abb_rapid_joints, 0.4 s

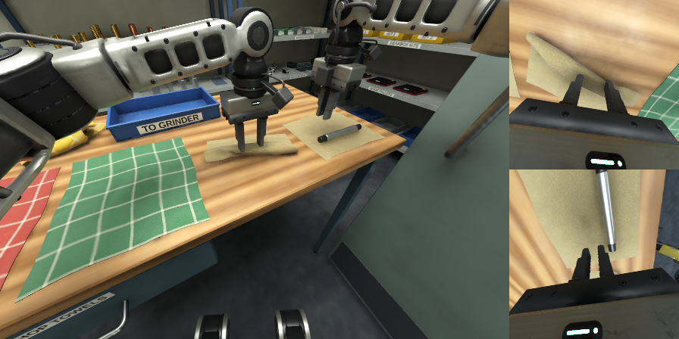R joints 116 27 -115 61 -64 91 -85, 558 -216 917, 0 0 -100, -91 -41 0, 15. L joints 100 8 -84 75 97 -99 -87, 468 -12 886, 1 0 -100, -41 91 0, 40. Torso joints 242. Base. Head -3 43. Camera 123 -4 1120, 73 -4 -68, -5 -100 0
T_ROB_R: MoveAbsJ [116.5,27.1,-114.6,61.5,-64.1,91.3,-84.7], vmax, fine, tool0;
T_ROB_R: g_MoveTo 15.2;
T_ROB_L: MoveAbsJ [99.5,7.9,-84.4,75.1,97.0,-99.2,-87.5], vmax, fine, tool0;
T_ROB_L: g_MoveTo 39.9;
Set_torso [241.8];
Set_base [0.0,0.0,0.0];
Set_head [-2.8,43.0];

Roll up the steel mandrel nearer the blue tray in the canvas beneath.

T_ROB_L: MoveAbsJ [99.2,8.0,-84.5,75.3,96.8,-98.9,-87.4], vmax, fine, tool0;
Set_base [-0.1,0.0,0.0];
Set_head [-2.7,43.0];
